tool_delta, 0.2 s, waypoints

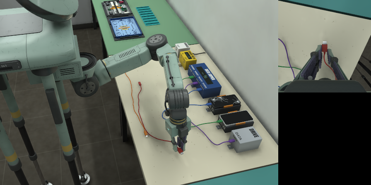R 159 906 709, 9 99 -5, -90 6 -42, 15. Base. Camera 972, 0 66 75, 100 0 0

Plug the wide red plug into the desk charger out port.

R460481482508510490485 B500500500
